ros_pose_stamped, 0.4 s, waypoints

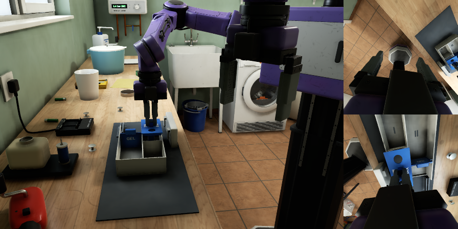R 486 -307 952, 3 4 -100, 81 -59 0, 11. L 575 82 1130, 0 0 -100, 0 -100 0, 94. Camera 967 309 1279, -63 -68 -37, -74 68 0
right_pose: {position: {x: 0.4856, y: -0.3069, z: 0.9515}, orientation: {x: -0.890, y: -0.455, z: -0.024, w: 0.012}}
right_gripper: {position: 0.0109}
left_pose: {position: {x: 0.5755, y: 0.0822, z: 1.1299}, orientation: {x: -1.000, y: 0.000, z: 0.000, w: 0.000}}
left_gripper: {position: 0.0940}

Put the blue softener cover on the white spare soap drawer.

right_pose: {position: {x: 0.4848, y: -0.3084, z: 0.9403}, orientation: {x: -0.890, y: -0.455, z: -0.024, w: 0.012}}
right_gripper: {position: 0.0000}
left_pose: {position: {x: 0.5754, y: 0.0823, z: 1.1298}, orientation: {x: -1.000, y: 0.000, z: 0.000, w: 0.000}}
